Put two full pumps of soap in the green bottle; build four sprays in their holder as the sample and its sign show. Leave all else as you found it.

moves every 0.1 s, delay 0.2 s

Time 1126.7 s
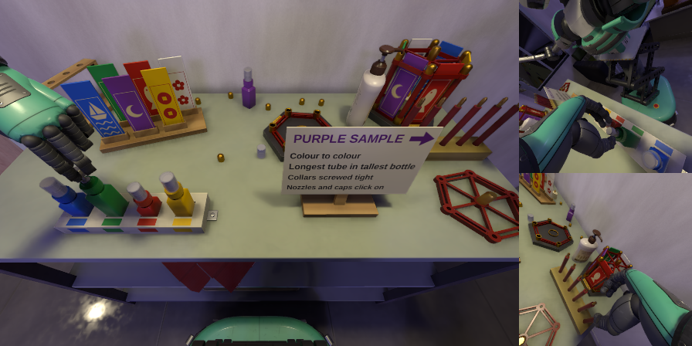C553 R627543342500600500451500587038t515520624i523573625m506573625r490540566l479539560e616538257 L423562303501600500413501550022t515472625i524435625m506435625r490459564l478461558e370528244 E500540

L500496500l501500501
hold
hold
Lt500499500
Lt514493500i500490501m500495502r500501501
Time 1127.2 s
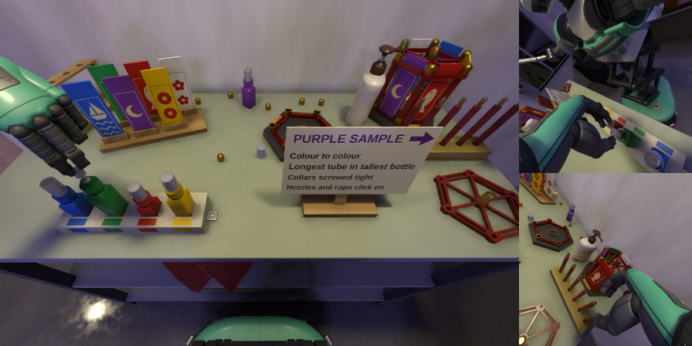C553 R627543342500600500451500587038t515520624i523573625m506573625r490540566l479539560e616538257 L423560303501600500413501550022t515472625i524435625m506435625r490459566l479461560e370528245 E500540

Lt539476491i502463497m500471505r500502515l500501506
Lt549458476i503439485m499439496r497477547l496494528
Lt536445461i502440476m498427481r492425549l488461544
Lt504443455i500459475m498441472r493395514l479424524
Lt494464469l482425498
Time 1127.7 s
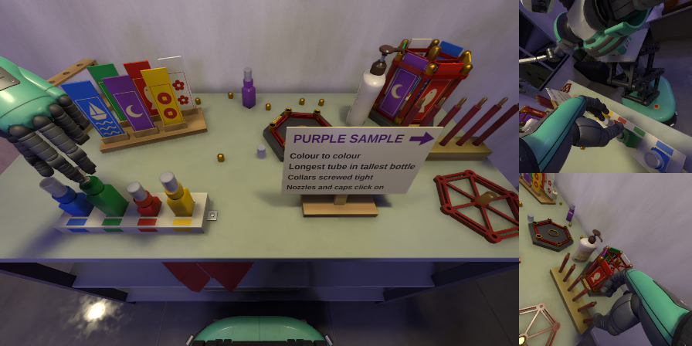C553 R627543342500600500451500587038t515520624i523573625m506573625r490540566l479539560e616538257 L423560303501600500413501550039t561443612i527387620m506391629r489454599l481458578e370528245 E500540

Lt487482486i500491492l495456485
Lt492496500m500498497r500492491l500488491
L500500499t495498501i500498498r500498497l501494494
L502503496498502497500i500499499m500499499l501495495
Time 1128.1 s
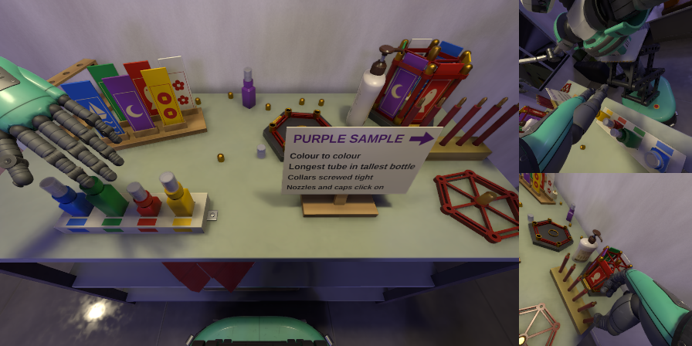C553 R627543342500600500451500587038t515520624i523573625m506573625r490540566l479539560e616538257 L423560303501600500413501550030t561398574i526358599m505347603r483357601l459383591e370528245 E500540

L505508492496503493500i500500499m500499499
L506512489493504490500i500501500
L507514486492505489500i500500499
L508516485491506488500t501500499
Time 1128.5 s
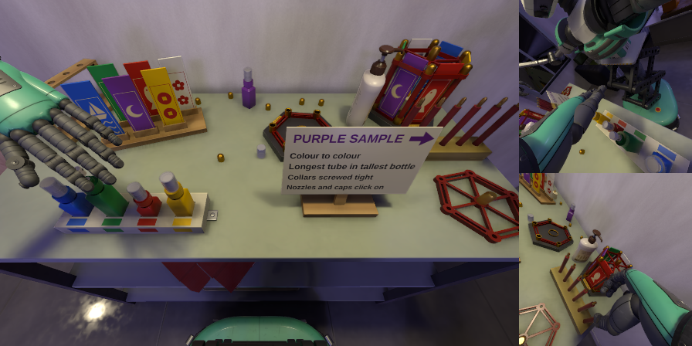C553 R627543342500600500451500587038t515520624i523573625m506573625r490540566l479539560e616538257 L425562300508600496415509552030t556396575i526357597m505346602r483356598l460378585e369529244 E500540

L509516485491506487500
L509517485491506488500t500500499
L509519486491506488500t499500500
L507523488492505490500
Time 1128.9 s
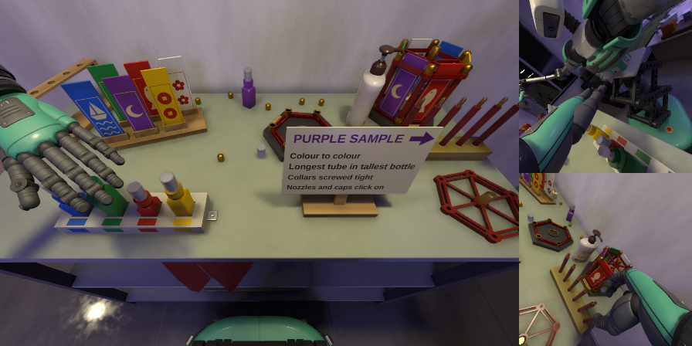C553 R627543342500600500451500587038t515520624i523573625m506573625r490540566l479539560e616538257 L429569293525595481424531557030t556396574i526357597m505346602r483356598l460378585e369532243 E500540

L505526491494503493500
L503524495497502496500
L501519498
L500511499
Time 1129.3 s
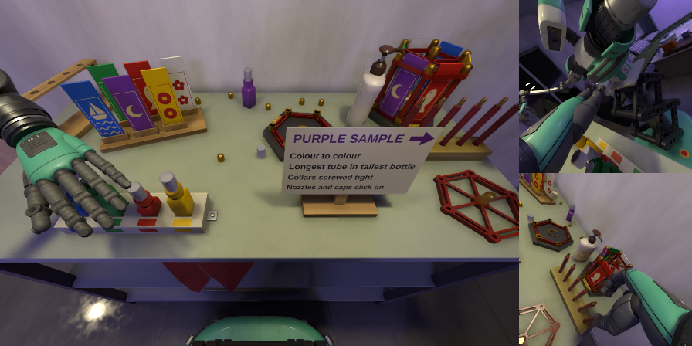C553 R627543342500600500451500587038t515520624i523573625m506573625r490540566l479539560e616538257 L432579288535589470432546557030t555396574i527357597m505346602r483356598l460378585e370534245 E500540

hold
L500500500
hold
hold
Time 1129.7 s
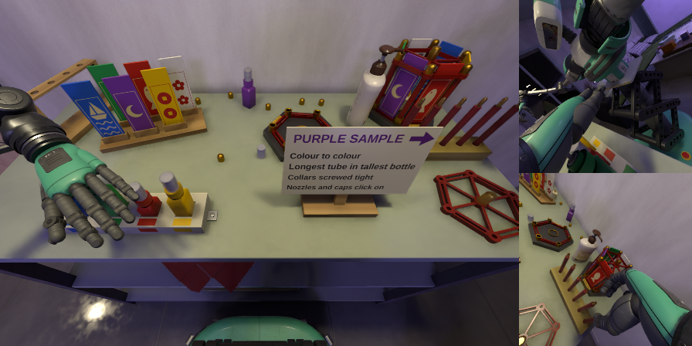C553 R627543342500600500451500587038t515520624i523573625m506573625r490540566l479539560e616538257 L432583288536588470433547557030t555396574i527357597m505346602r483356598l460378585e370535246 E500540

L500502500
L501504500
L501505500
L500506500
L500507500
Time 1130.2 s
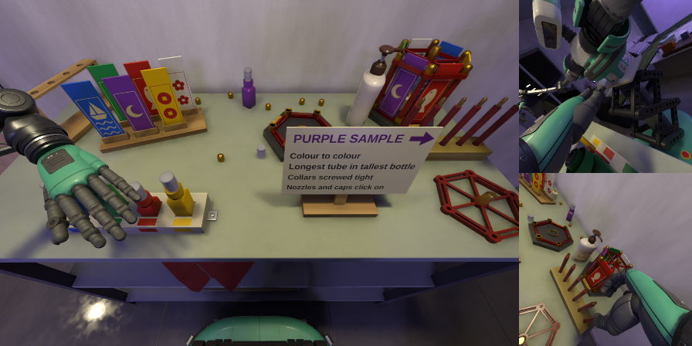C553 R627543342500600500451500587038t515520624i523573625m506573625r490540566l479539560e616538257 L432584288536588470433547557030t555396574i527357597m505346602r483356598l460378585e370535246 E500540

L500507500
L500508500
L500510500
L500511499
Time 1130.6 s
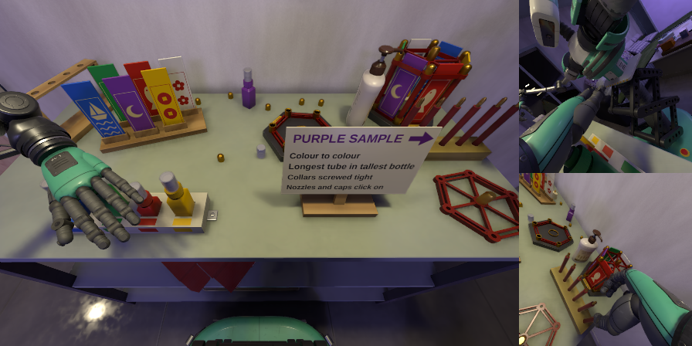C552 R627543342500600500451500587038t515520624i523573625m506573625r490540566l479539560e616538257 L432585289535589471432545558030t555396574i527357597m505346602r483356598l460378585e370535247 E500540

L500512499
L500514499
L499501501500500500500
hold
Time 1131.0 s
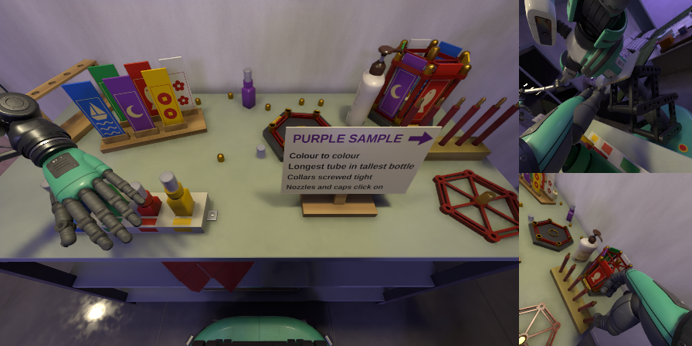C552 R627543342500600500451500587038t515520624i523573625m506573625r490540566l479539560e616538257 L432587289534590473432543559030t555396574i527357597m505346602r483356598l460378585e370536246 E500540

hold
hold
hold
hold
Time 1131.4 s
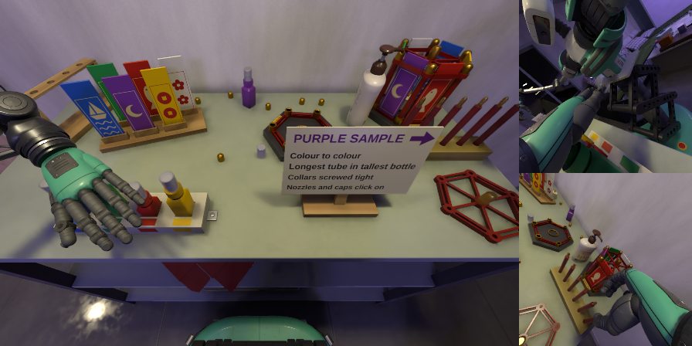C553 R627543342500600500451500587038t515520624i523573625m506573625r490540566l479539560e616538257 L432586289534590474432543559030t555396574i527357597m505346602r483356598l460378585e370535245 E500540

L500497500
L500486500
L499473500501500501500
L496463504504500506500
